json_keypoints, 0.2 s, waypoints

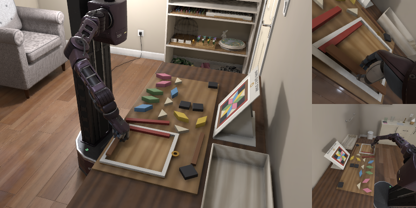R 441 -541 58, -24 -5 -97, 95 17 -25, 18, tips 13 23 105, 20 53 105, 6 53 106, -8 35 51, -18 34 46. Base. Camera 975 -1312 824, -36 76 -54, 89 45 3
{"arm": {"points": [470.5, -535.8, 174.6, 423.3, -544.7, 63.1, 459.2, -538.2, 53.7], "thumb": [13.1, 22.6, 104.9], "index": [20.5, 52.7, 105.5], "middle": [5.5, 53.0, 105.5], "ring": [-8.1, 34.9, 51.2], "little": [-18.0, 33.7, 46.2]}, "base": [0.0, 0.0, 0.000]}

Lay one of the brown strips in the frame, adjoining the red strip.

{"arm": {"points": [471.5, -535.1, 171.5, 430.6, -543.4, 58.4, 452.6, -539.5, 52.5], "thumb": [12.9, 28.9, 103.6], "index": [20.0, 50.2, 104.9], "middle": [5.3, 50.9, 104.8], "ring": [-8.1, 35.0, 51.2], "little": [-17.7, 33.2, 46.5]}, "base": [-0.2, -0.1, 0.000]}
